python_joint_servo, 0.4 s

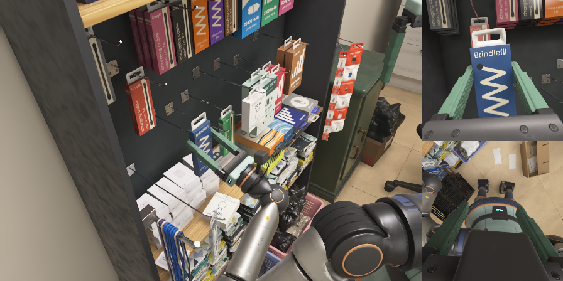R joints 162 -6 -113 58 -15 109 -119, 281 47 604, 0 0 -100, 0 -100 0, 80. L joints -16 46 0 140 -59 -75 -106, 394 445 409, 67 66 35, 70 -71 0, 59. Torso joints 373. Camera -234 461 930, 76 -5 -65, -11 -99 -5
right.servo_j([2.824, -0.111, -1.980, 1.006, -0.261, 1.894, -2.076])
right.gripper.move(0.080)
left.servo_j([-0.278, 0.801, -0.002, 2.448, -1.037, -1.307, -1.851])
left.gripper.move(0.059)
torso.move(0.373)

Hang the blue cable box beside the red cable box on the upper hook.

right.servo_j([2.824, -0.110, -1.980, 1.010, -0.261, 1.891, -2.075])
left.servo_j([-0.321, 0.916, 0.292, 2.504, -0.740, -1.285, -1.930])
left.gripper.move(0.057)
